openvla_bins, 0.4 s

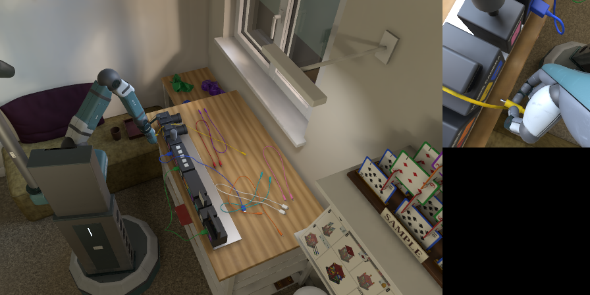R -395 -69 2071, 0 -12 99, 20 97 12, 0, tips 17 34 107, 19 53 108, 6 45 63. Base. Camera 2351, 4 -66 -75

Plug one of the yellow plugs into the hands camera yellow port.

145 122 134 125 131 135 0 128 128 128 128 128 128 128 128 128 128 128 128
